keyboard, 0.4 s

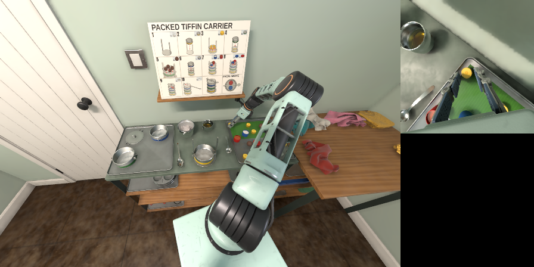R 227 656 688, -33 93 19, 52 0 86, 41. Base. Head -20 48. Camera 689, 0 74 67, 100 0 0

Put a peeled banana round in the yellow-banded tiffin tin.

> f1 x14
